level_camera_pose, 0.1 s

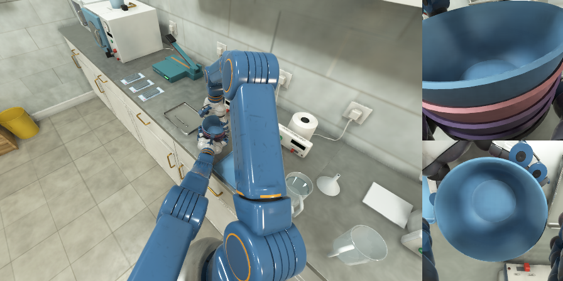R 17 581 619, 0 100 0, -68 0 73, 115, tips 0 -71 116, 15 70 117, -15 71 117. L 12 659 601, 21 12 97, 97 11 -23, 100, tips 0 60 116, 15 -66 119, -17 -59 118. Camera 719, 0 76 65, 100 0 0
R504645405500600500432500573115t500500500i500500500m500500500 L503665400521512597597511477100t500500500i500500500m500500500

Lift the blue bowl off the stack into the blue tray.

R504645406m500499500 L503665400521512597597511477099t500501500i500499500m500499500
